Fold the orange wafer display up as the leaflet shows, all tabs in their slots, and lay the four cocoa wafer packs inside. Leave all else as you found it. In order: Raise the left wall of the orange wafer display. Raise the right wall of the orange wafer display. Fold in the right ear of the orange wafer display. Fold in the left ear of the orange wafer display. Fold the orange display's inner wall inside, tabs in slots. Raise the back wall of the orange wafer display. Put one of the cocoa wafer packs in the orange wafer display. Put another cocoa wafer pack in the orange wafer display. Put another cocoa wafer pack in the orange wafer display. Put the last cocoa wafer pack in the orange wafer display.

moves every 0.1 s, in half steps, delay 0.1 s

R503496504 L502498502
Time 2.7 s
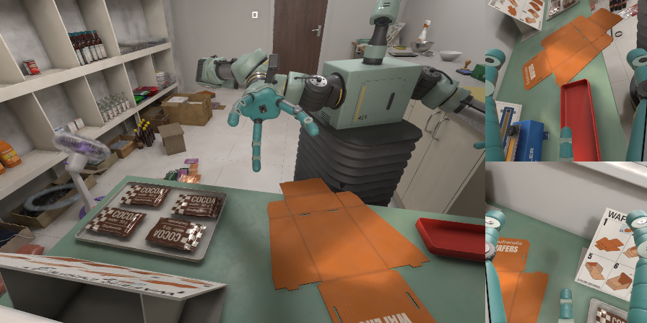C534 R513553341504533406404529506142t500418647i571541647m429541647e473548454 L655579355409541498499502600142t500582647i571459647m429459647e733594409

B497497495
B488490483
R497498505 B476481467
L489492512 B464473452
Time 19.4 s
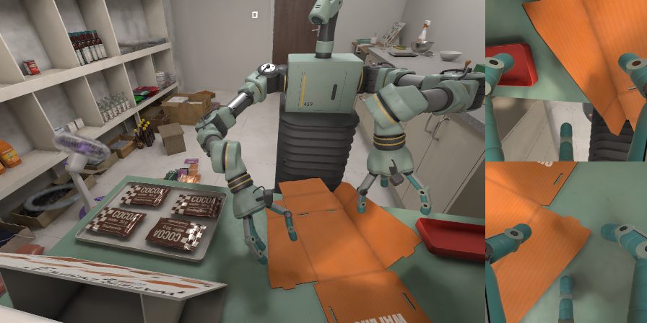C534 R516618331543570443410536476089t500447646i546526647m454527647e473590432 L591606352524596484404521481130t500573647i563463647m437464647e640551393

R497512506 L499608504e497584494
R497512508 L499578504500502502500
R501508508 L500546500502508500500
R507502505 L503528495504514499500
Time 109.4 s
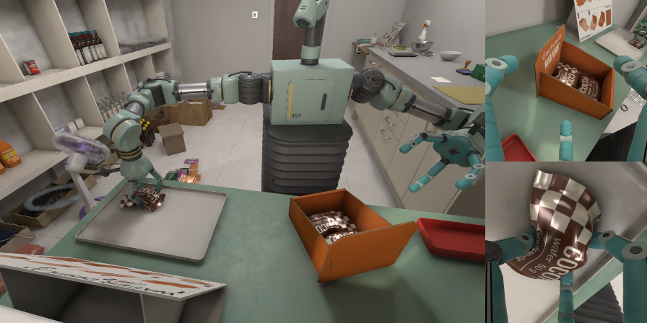C534 R417629390500600500516500599054t500460646i528517646m473516646e416566461 L604582351416534457446438557119t500568647i559466647m442466647e695592424

R504470501i500500501
R514438496t500501500
R531406488
R555388476500498500500
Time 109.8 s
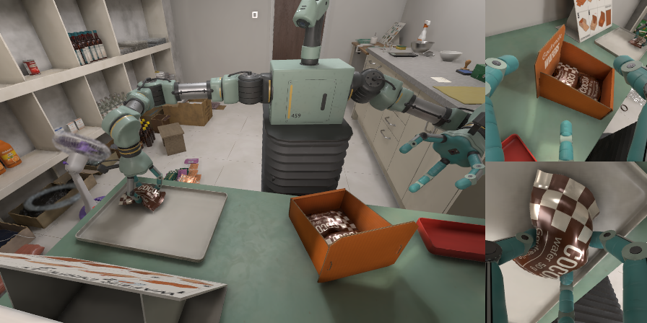C534 R418624390500600500516500599056t500459646i530518647m472517647e416565461 L604582351416534457446438557119t500568647i559466647m442466647e695592424

R582392467502496500500
R607414457504492499500e513476417
R624442449506488501500e516474407
R634464443506488501500
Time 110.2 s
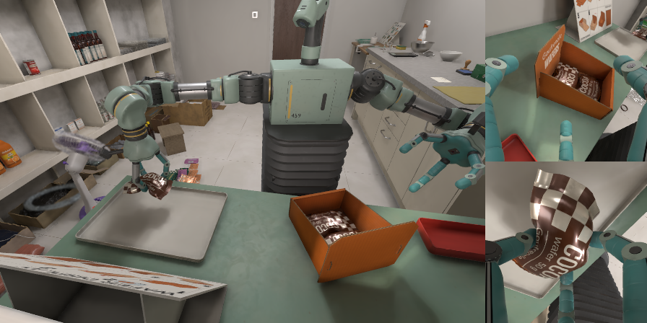C534 R433607384500600501513499599056t500459647i530518647m472517647e418562450 L604582351416534457446438556119t500568647i559466647m442466647e695592424

R638476443506486501500
R640480443506486499500
R642480442506486499500
R642480442506486499500
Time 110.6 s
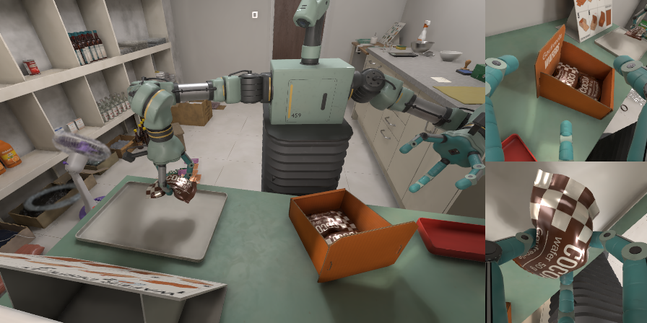C534 R452604375499600504506496600056t500459647i530518647m472517647e421559437 L604582351416534457446438556119t500568647i559466647m442466647e695592424

R641480440506486499500
R639482441506486499500
R639482441506488499500
R639482441506488499500
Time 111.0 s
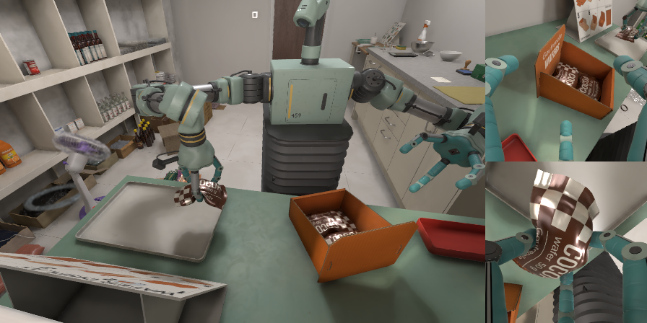C534 R474602366499600508499492600056t500459647i530518647m472517647e430557418 L604582351416534457446438556119t500568647i559466647m442466647e695592424

R640480443506486499500
R640480443506486499500
R640480443506486499500
R642482446506486499500
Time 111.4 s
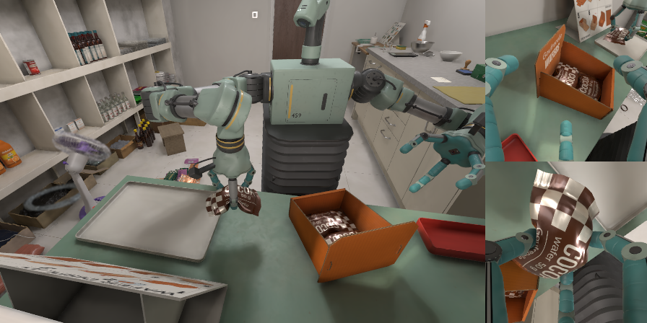C534 R496599357498599512492488599056t500459647i530518647m472517647e445554400 L604582351416534457446438556119t500568647i559466647m442466647e695592424

R643486456504486499500
R647488470504486499500
R648492488504486499500
R650494502504488499500e624502447
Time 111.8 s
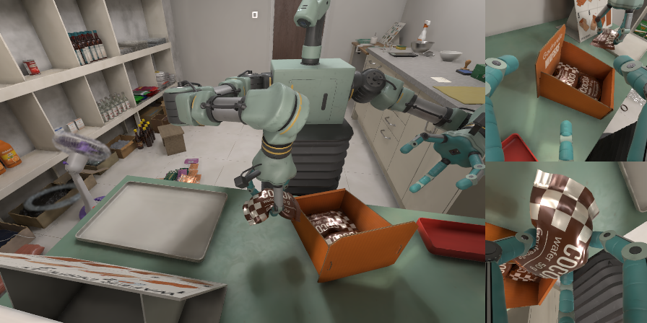C534 R519597350497599515484485598056t500459647i530518647m472517647e465551386 L604582350416534457446438556119t500568647i559466647m442466647e695592424

R649496510504490499500e627510452
R649500514e626514461
R648506516
R627530525
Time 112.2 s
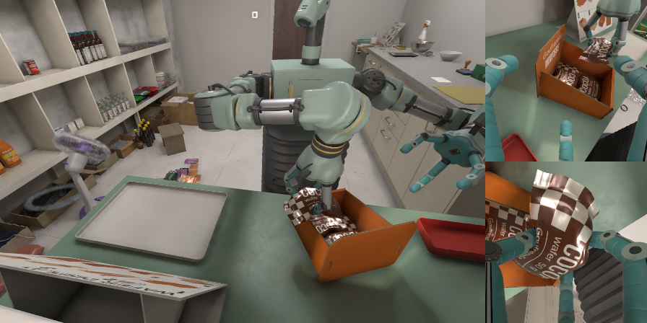C534 R543597351496598517479482596056t500459647i530518647m472517647e484551378 L605582351416534457446438556119t500568647i559466647m442466647e695592424

R591568534
R552596539
R519604534
R504596528
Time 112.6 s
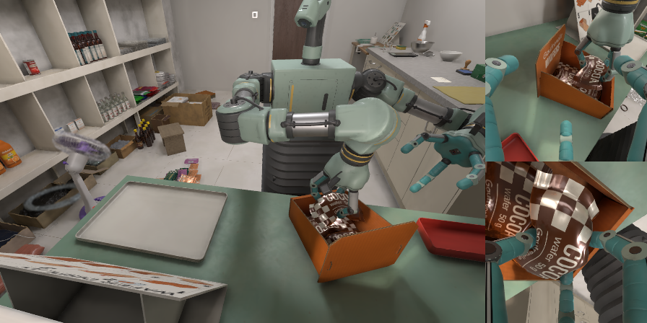C534 R558607355495598517479482596056t500459647i529518647m472517647e497558375 L605582351416534457446438556119t500568647i559466647m442466647e695592424

R497584521
R496566515t500501500i501500500m499500500
R497540508t500495500i508504500m492504500
Rt500489500i515508500m484509500
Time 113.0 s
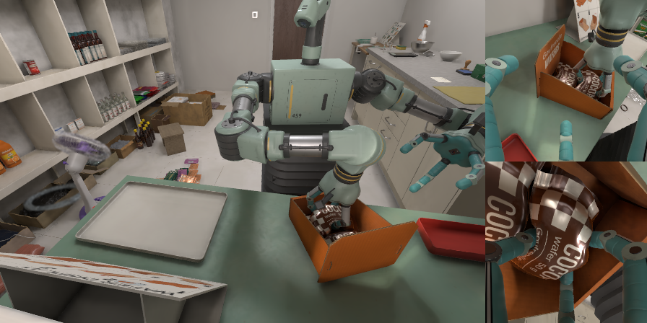C534 R558621358496598517479483596057t500458647i530518647m471517647e496569375 L604582351416534457446438557119t500568647i559466647m442466647e695592424

Rt500488500i516508500m483509500
hold
hold
Rt500497500
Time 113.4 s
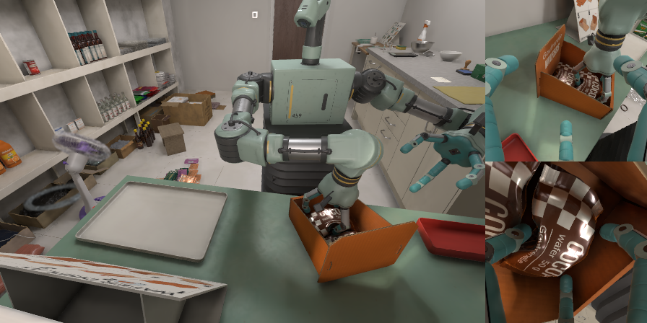C534 R558622358496598517479483596091t500446647i547527647m454527647e495571375 L605582351416534457446438557119t500568647i559466647m442466647e695592424

hold
hold
hold
hold
hold
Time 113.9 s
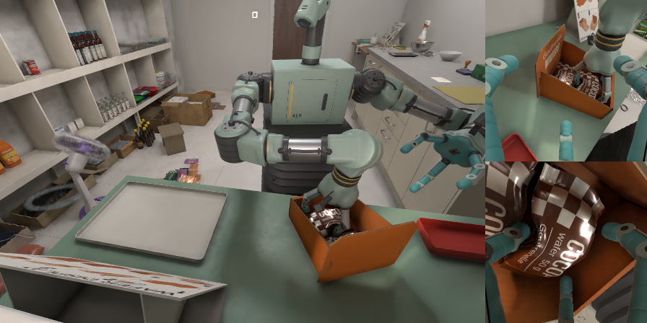C534 R558622358496598517479483596092t500445647i547527647m453527647e495571375 L605582351416534457446438557119t500568647i559466647m442466647e695592424

R496498503
hold
hold
R496498503
hold
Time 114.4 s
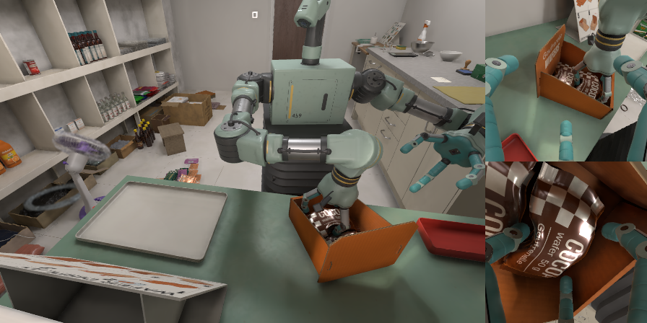C534 R558622358496598517479483596092t500445647i547527647m453527647e495571375 L605582351416534457446438557119t500568647i559466647m442466647e695592424

Rt500500499
hold
hold
hold
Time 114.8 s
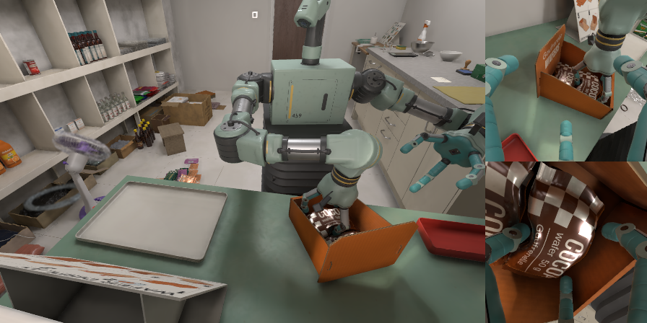C534 R558622358496598517479483596092t500445646i547527647m453527647e495571375 L605582351416534457446438557119t500568647i559466647m442466647e695592424

Rt500500501
hold
hold
R498482500
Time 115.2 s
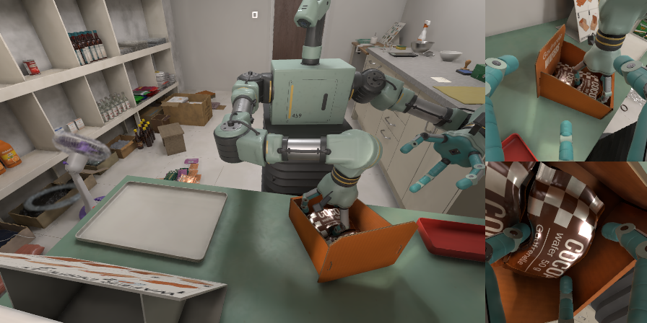C534 R558622358496598517479483596092t500446647i547527647m453527647e495571375 L605582351416534457446438557119t500568647i559466647m442466647e695592424

R499466496
R501442490
R502424484t500498500i502501500m497502500e516450498
R501400480
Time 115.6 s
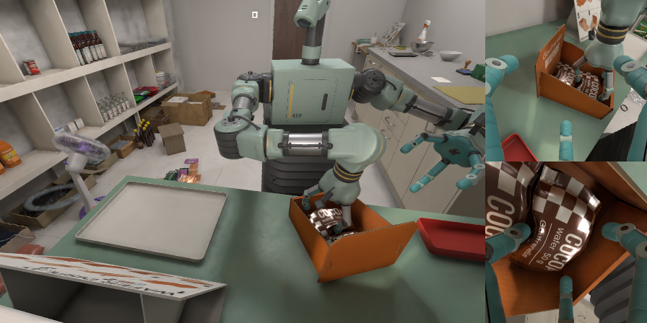C534 R558617357496599517479483596092t500445647i547527647m453527647e495568375 L605582351416534457446438557119t500568647i559466647m442466647e695592424

R495384478t500496500i503502500m496502500
R471382478497500496500
R442396478495500493500t500496500i503502500m497502500
R414422479490500483500
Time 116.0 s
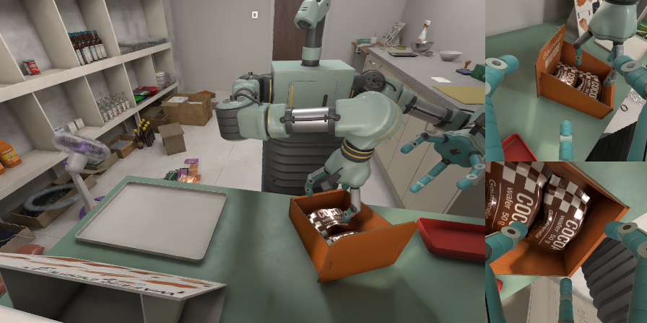C534 R556600353497599516479483596100t500442647i550529647m449529647e497556376 L605582351416534457446438556119t500568647i559466647m442466647e695593424

R396446480482502474500t500497500i503502500m497502500
R388462481477502465500
R386470481475504461500t500497500i503502500m497502500e357550544
R386472481475504461500
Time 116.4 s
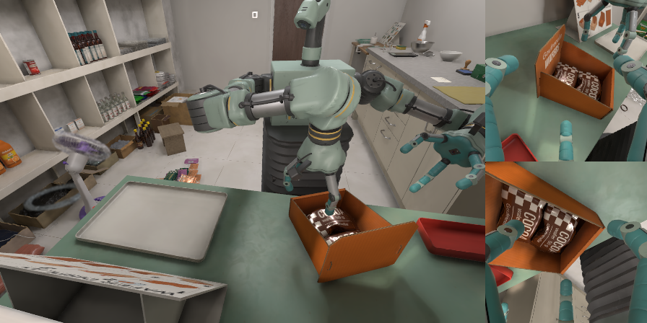C534 R541592349511599507478495597107t500438647i553531647m447531647e480552380 L604582351416534457446438557119t500568647i559466647m442466647e695593424

R389472483475504461500t500497500i503502500m497502500
R387474483475502461500m498501499
R393476484475502463500
R419480487480502474500t500499500
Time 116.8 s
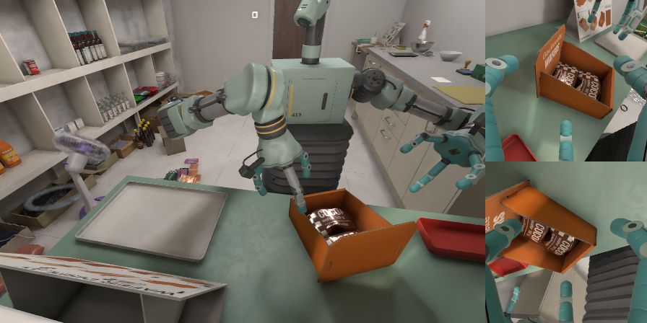C534 R525587346532595493481513597113t500435647i556532647m444533647e459561388 L604582351416534457446438557119t500568647i559466647m442466647e695592425

R455488494
hold
R498498502500500498500
R500498502
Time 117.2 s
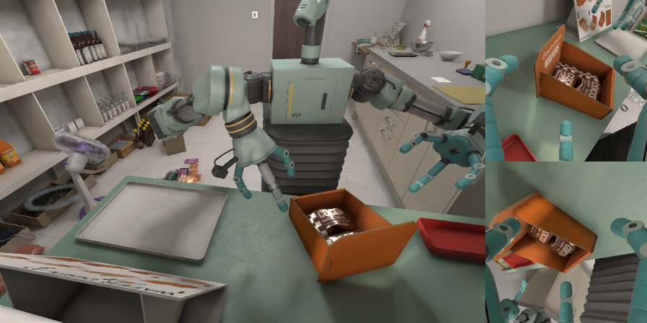C534 R517586344540591487483521596114t500435647i556533647m444533646e449565395 L604582351416534457446438556119t500568647i559466647m442466647e695592425

hold
hold
hold
hold
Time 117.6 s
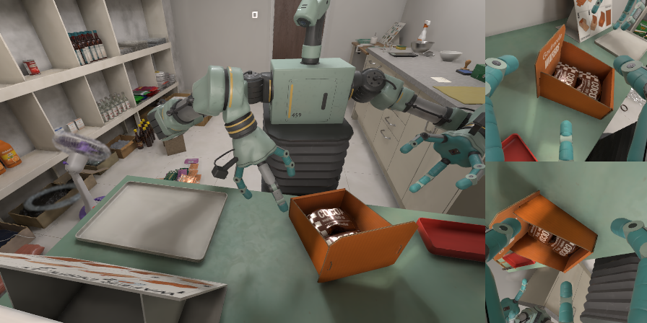C534 R517586344540591487483521596114t500435647i556533647m444533646e449565395 L604582351416534457446438557119t500568647i559466647m442466647e695592425

hold
hold
hold
hold
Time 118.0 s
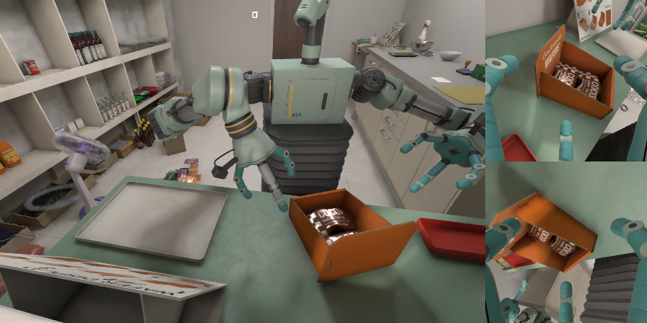C534 R517586344540591487483521596114t500435647i556533647m444533646e449565395 L604582351416534457446438557119t500568647i559466647m442466647e695592425

hold
hold
